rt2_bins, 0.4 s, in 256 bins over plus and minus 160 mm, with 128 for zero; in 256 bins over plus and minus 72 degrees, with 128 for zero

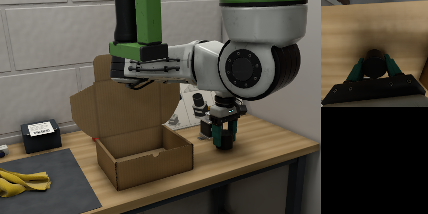R 675 -295 32, 0 0 -100, 4 100 0, 57. Base. Camera -33 482 489, 77 -56 -31, -60 -80 -4

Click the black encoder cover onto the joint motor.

0 149 121 187 128 129 114 131 128 128 128
